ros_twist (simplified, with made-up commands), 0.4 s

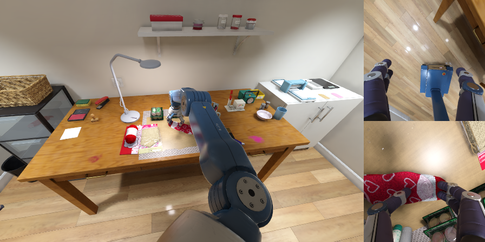R 577 -625 27, 7 -3 -100, 97 24 6, 53, tips 0 -36 145, 12 34 146, -12 34 146. L 659 225 197, 0 0 -100, 0 -100 0, 126, tips 0 75 145, 12 -74 147, -12 -74 147. Camera 127 -68 678, 43 -61 -66, -81 -59 2

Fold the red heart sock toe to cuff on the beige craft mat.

right_twist: {linear: {x: -0.002, y: 0.000, z: -0.007}, angular: {x: 0.00, y: 0.00, z: 0.00}}
right_gripper: {position: 0.053}
right_thumb: {thumb_x: 0.000, thumb_y: 0.000, thumb_z: 0.000}
right_index: {index_x: 0.000, index_y: 0.000, index_z: 0.000}
right_middle: {middle_x: 0.000, middle_y: 0.000, middle_z: 0.000}
left_twist: {linear: {x: 0.000, y: 0.000, z: 0.000}, angular: {x: 0.00, y: 0.00, z: 0.00}}
left_gripper: {position: 0.126}
left_thumb: {thumb_x: 0.000, thumb_y: 0.000, thumb_z: 0.000}
left_index: {index_x: 0.000, index_y: 0.000, index_z: 0.000}
left_middle: {middle_x: 0.000, middle_y: 0.000, middle_z: 0.000}
